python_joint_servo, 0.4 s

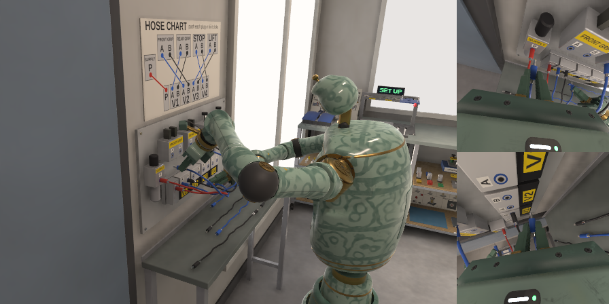R joints 72 34 -78 109 -161 33 -59, 556 35 174, 56 77 -32, -15 -28 -95, 12. L joints 134 68 -103 119 -122 84 -145, 534 298 338, 64 -9 -76, 4 -99 15, 12. Torso joints 282. Base. Camera -47 1267 773, 38 -87 -32, -91 -41 3
right.servo_j([1.249, 0.588, -1.365, 1.903, -2.807, 0.569, -1.038])
right.gripper.move(0.012)
left.servo_j([2.335, 1.188, -1.795, 2.078, -2.130, 1.465, -2.532])
left.gripper.move(0.012)
torso.move(0.282)
base.move(0.000, 0.000, 0.000)

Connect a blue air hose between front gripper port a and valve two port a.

right.servo_j([0.858, 0.389, -0.945, 1.839, -2.856, 0.500, -1.349])
right.gripper.move(0.000)
left.servo_j([2.313, 0.921, -1.819, 1.984, -2.217, 1.502, -2.452])
left.gripper.move(0.000)
